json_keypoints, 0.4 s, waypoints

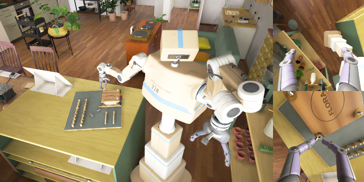R 70 -750 121, 2 -6 -100, 96 26 0, 18, tips 0 -17 146, 0 17 147. L 339 423 615, 0 0 -100, 0 -100 0, 126, tips 0 75 146, 0 -74 147. Base. Camera 816 540 1241, -53 -57 -63, -73 68 -1
{"right": {"points": [67.1, -742.3, 241.0, 51.3, -755.1, 121.3, 87.8, -745.1, 121.4], "thumb": [0.0, -17.5, 146.1], "index": [0.0, 16.9, 146.8]}, "left": {"points": [338.9, 423.1, 735.3, 338.6, 350.0, 615.3, 338.6, 496.1, 615.3], "thumb": [0.0, 74.5, 146.0], "index": [0.0, -74.1, 146.5]}, "base": [0.0, 0.0, 0.000]}

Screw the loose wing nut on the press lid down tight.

{"right": {"points": [71.2, -748.7, 242.2, 63.8, -766.4, 122.2, 78.7, -731.3, 122.2], "thumb": [0.0, -17.6, 146.1], "index": [0.0, 16.7, 146.8]}, "left": {"points": [339.2, 423.6, 735.0, 339.1, 350.4, 615.0, 339.0, 496.5, 614.9]}, "base": [0.3, 0.1, 0.000]}
